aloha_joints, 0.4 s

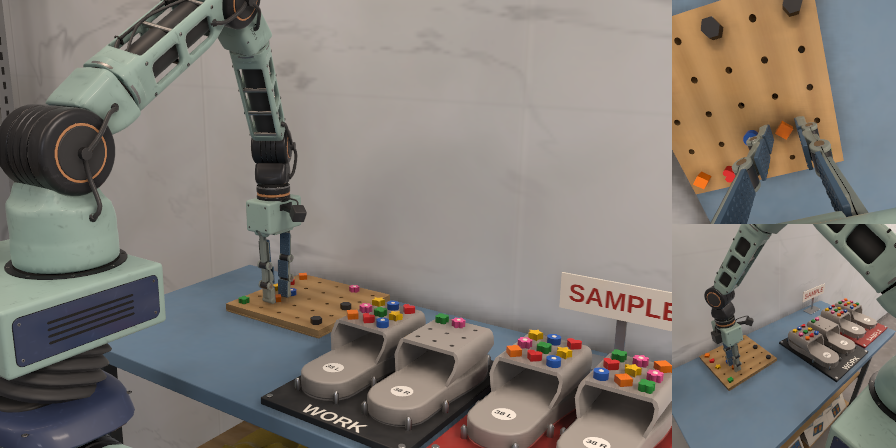R joints 0 52 16 95 -23 37 119, 544 111 41, 0 -1 -100, -100 -2 0, 33. Torso joints 417. Base. Camera -497 -849 536, 76 60 -25, 61 -79 -1
[-0.009, 0.916, 0.287, 1.651, -0.401, 0.638, 2.072, 0.24, 0.417, 0.000, 0.000, 0.000]

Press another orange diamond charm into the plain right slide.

[-0.009, 0.916, 0.286, 1.652, -0.401, 0.637, 2.071, 0.09, 0.417, 0.000, 0.000, 0.000]
